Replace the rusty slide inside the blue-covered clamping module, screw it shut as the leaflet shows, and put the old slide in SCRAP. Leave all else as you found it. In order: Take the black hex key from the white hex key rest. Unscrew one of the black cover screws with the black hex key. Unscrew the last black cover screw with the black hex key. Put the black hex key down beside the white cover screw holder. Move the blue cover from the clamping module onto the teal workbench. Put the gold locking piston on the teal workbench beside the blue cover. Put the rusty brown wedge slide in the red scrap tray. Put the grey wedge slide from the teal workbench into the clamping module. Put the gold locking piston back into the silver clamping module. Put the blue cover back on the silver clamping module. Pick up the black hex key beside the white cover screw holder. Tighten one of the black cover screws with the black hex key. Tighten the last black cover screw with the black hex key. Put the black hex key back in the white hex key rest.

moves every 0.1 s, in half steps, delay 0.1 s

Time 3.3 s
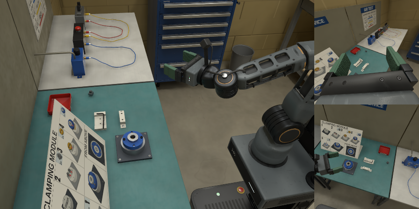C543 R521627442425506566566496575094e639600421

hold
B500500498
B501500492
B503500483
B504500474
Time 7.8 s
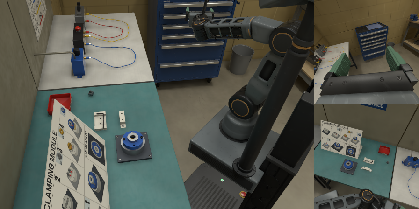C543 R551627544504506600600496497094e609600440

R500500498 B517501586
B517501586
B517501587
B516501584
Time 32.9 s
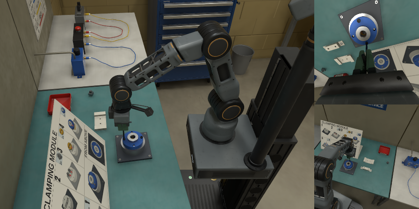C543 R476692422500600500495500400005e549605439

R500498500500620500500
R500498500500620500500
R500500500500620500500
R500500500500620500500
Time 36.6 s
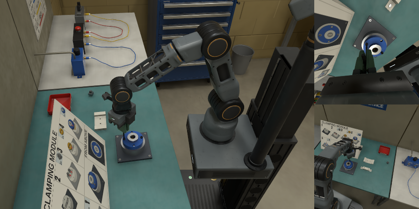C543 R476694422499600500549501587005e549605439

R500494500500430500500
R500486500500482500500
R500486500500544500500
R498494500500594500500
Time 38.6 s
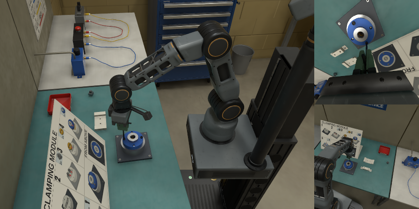C543 R476692422499600500473500404005e549604439

R500500500500620500500
R500500500500618500500
R500500500502620500500
R500500500502620500500
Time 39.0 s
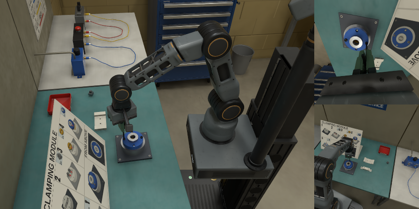C543 R476692422500600500409499460005e549604439

R500500500500618502500
R500500500500610502500
R500506500500570500500
R500514500500528500500
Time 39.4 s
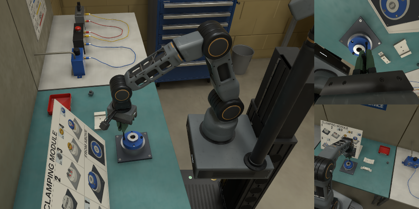C543 R476692422499600500410499543005e549604439

R500512500
hold
hold
R500502500500450500500
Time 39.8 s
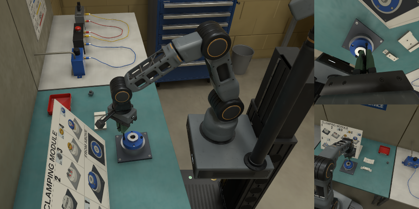C543 R476694422499600500416499554005e548605439

R500502500500402500500
R500502500500382500500
R500502500500380500500
R500502500500378500500
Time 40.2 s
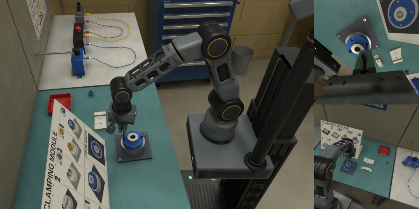C543 R476694422499600500400499501005e549605439

R500502500500380498500
R500502500500380498500
R500502500500380500500
R500502500500380500500
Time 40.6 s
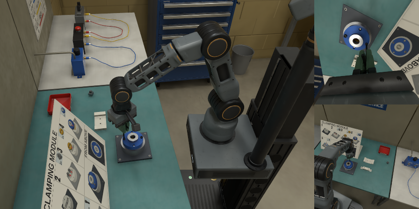C543 R476694422499600500437500423005e548605439

R500502500500380500500
R498502500500380500500
R498502502500380500500
R498502500500382500500
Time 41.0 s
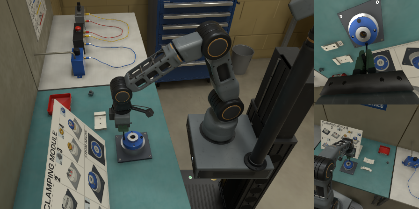C543 R476694422499600500520500402005e549605439

R498502500500380500500
R498502500500380500500
R498502500500380500500
R500502500500380500500
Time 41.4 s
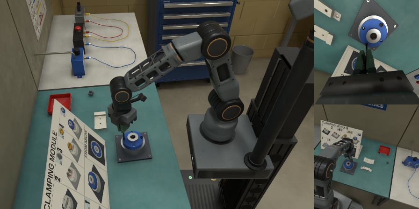C543 R476694422499600500588501453005e548605439

R500502500500380500500
R500502500500380500500
R500502500500380500500
R500502500498380500500
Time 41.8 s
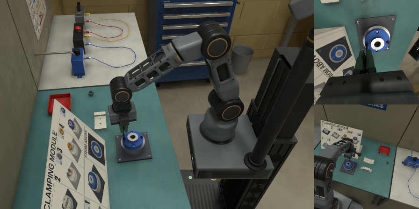C543 R476694422499600500592501539005e549605439

R500502500500380500500
R500502500500382500500
R500500500500388500500
R500494500500428500500
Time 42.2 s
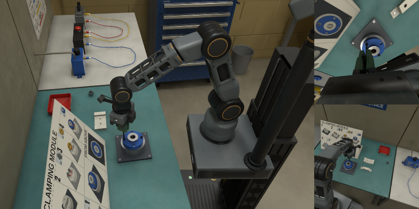C543 R476694422499600500529500596005e549605439

R500486500500482500500
R500486500500546500500
R498494500500594500500
R498500500500614500500
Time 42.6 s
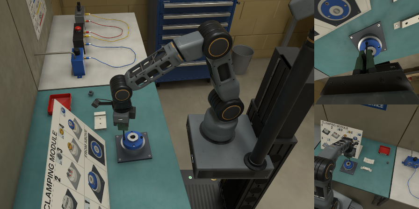C543 R476692422499600500512500599005e550604439

R500500500500620500500
R502500502500618500500
R500500502500620500500
R500500500500620500500
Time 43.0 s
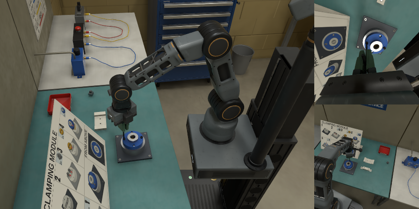C543 R476692422499600500583501556005e549604439

R500500500500618500500
R500500500500620500500
R500500500500620500500
R500500500500618500500
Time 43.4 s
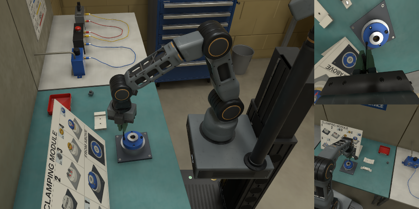C543 R476692422499600500596501471005e549604439

R500500500500618500500
R500500500500620500500
R500500500500620500500
R500500500500620500500
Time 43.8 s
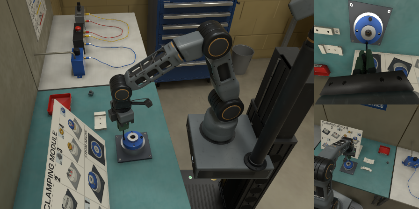C543 R476692422499600500538500408005e549604439

R500500500500620500500
R500500500500618500500
R500500500500618500500
R500500500500620500500
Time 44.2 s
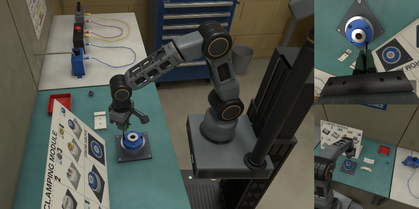C543 R476692422499600500453499412005e549604439

R500498500500620500500
R500498500500620500500
R500500500500620500500
R500500500500618500500
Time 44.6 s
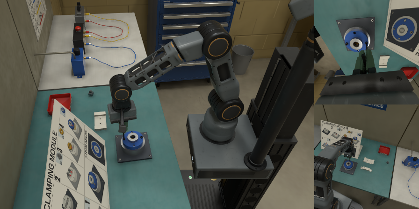C543 R476692422499600500402499481005e549604439

R500502500502610500500
R500508500502572500500
R500514500
R500510500500504500500
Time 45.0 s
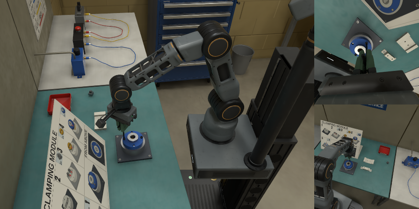C543 R476693422499600500415499552005e549605439

hold
hold
R500502500500450500500
R500502500500402500500
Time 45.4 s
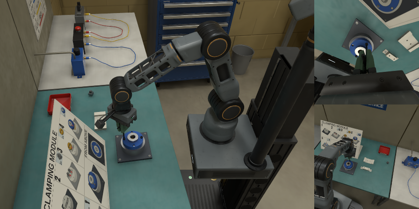C543 R476694422499600500416499554005e548605439

R500502500500382500500
R500502500500380500500
R500502500500380500500
R500502500500380500500
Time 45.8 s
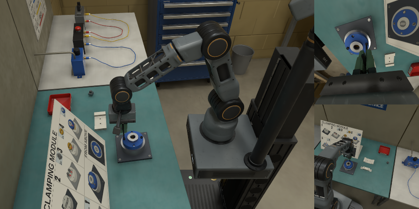C543 R476694422499600500402499478005e549605439

R500502502500380498500
R500502502500378498500
R500502502500380500500
R500502500500380500500
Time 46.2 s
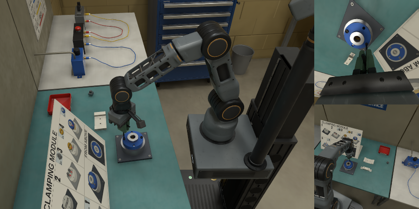C543 R476694422499600500455500411005e549605439

R500502500500380500500
R498502500500380500500
R500502500500380500500
R498502500500380500500
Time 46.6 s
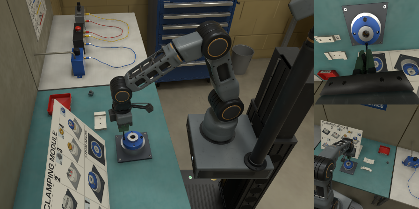C543 R476694422499600500541500409005e549605439

R498502500500382500500
R498502500500382500500
R500502500500380500500
R500502500500380500500
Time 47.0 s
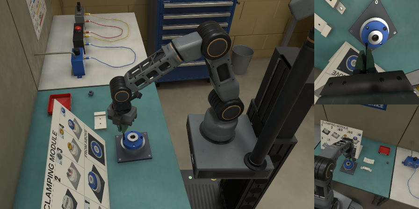C543 R476694422500600500596500474005e548605439

R500502500500380500500
R500502500500378500500
R500502500500380500500
R500502500500380500500
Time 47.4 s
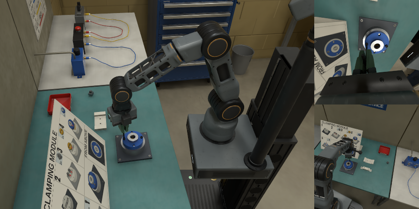C543 R476694422499600500582501558005e549605439

R500502500500380500500
R500502500500388500500
R500502500500428498500
hold
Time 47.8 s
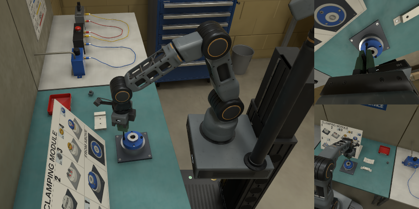C543 R476694422499600500509500600005e549605439

R500502500500496500500
hold
hold
R500490500
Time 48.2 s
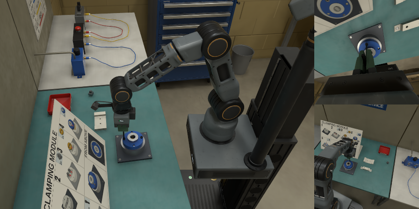C543 R476694422499600500497500600005e549605439

R500480500500508500500
R504480500500546500500
R510488503500586500500
R514494503500606500500
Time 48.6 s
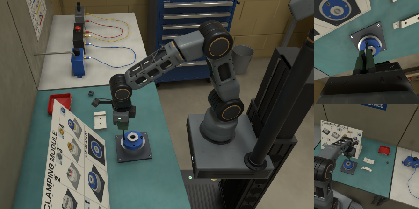C543 R476691422499600500511500599005e550604439

R514496503500610500500
R514498503500608500500
R512498503500608500500
R512498503500610500500
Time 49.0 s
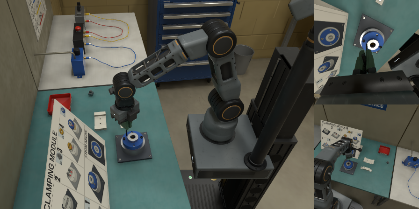C543 R479690423499600500578501562005e553603440

R514500503500610500500
R514500501500608500500
R514500501500608500500
R512500503500610500500
